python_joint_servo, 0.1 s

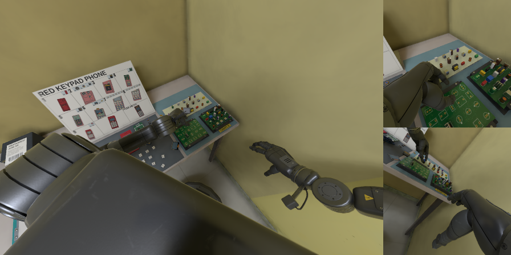R joints -66 131 17 134 -42 -33 127, 329 -148 906, 20 23 -95, 63 72 30, 96, tips 15 -12 123, 21 106 124, 4 106 125, -13 107 122, -28 104 102. L joints -3 40 -24 129 -2 -72 99, 401 228 867, 38 -38 -84, -71 -70 0, 16, tips 15 -25 125, 15 -69 126, 7 -43 73, -10 -39 63, -22 -40 58. Torso joints 347. Base. Head 26 57. Camera 57 30 1425, 48 24 -85, 44 -90 0
right.servo_j([-1.159, 2.282, 0.288, 2.336, -0.735, -0.573, 2.213])
right.gripper.move(0.096)
right.move_thumb(0.015, -0.012, 0.123)
right.move_index(0.021, 0.106, 0.124)
right.move_middle(0.004, 0.106, 0.125)
right.move_ring(-0.013, 0.107, 0.122)
right.move_little(-0.028, 0.104, 0.102)
left.servo_j([-0.060, 0.697, -0.419, 2.246, -0.036, -1.254, 1.726])
left.gripper.move(0.016)
left.move_thumb(0.015, -0.025, 0.125)
left.move_index(0.015, -0.069, 0.126)
left.move_middle(0.007, -0.043, 0.073)
left.move_ring(-0.010, -0.039, 0.063)
left.move_little(-0.022, -0.040, 0.058)
torso.move(0.347)
base.move(0.000, 0.000, 0.000)
head.move(0.450, 0.999)

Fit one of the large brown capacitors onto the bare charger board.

right.servo_j([-1.158, 2.281, 0.288, 2.337, -0.735, -0.572, 2.213])
left.servo_j([0.203, 0.795, -0.480, 2.053, 0.285, -1.205, 1.427])
left.gripper.move(0.017)
left.move_index(0.015, -0.068, 0.126)
left.move_middle(0.007, -0.044, 0.074)
left.move_ring(-0.010, -0.039, 0.065)
left.move_little(-0.022, -0.040, 0.059)
